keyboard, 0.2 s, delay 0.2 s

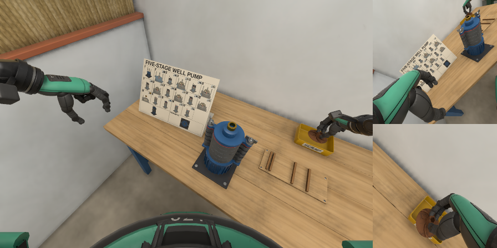R 596 506 355, 0 100 1, 40 0 92, 11, tips 14 31 124, 24 58 125, 7 56 125, -10 43 56, -22 42 51. L -278 307 288, 0 100 -1, -70 -1 -71, 60, tips 15 -9 125, 24 -84 126, 6 -85 126, -10 -40 66, -21 -39 59. Base. Head 0 49. Camera 625, 0 78 63, 100 0 0

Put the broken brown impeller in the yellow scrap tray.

R> d7 f11 w1 e1 x11
